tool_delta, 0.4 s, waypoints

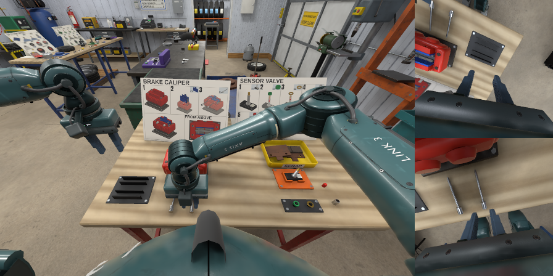R -54 451 188, 0 100 -7, 100 0 -1, 27. L -292 316 297, 0 100 0, -99 0 -16, 42. Base. Camera 1412, 0 68 73, 100 0 0

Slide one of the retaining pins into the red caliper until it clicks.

R504502548500500498500 L500500500 B500500500
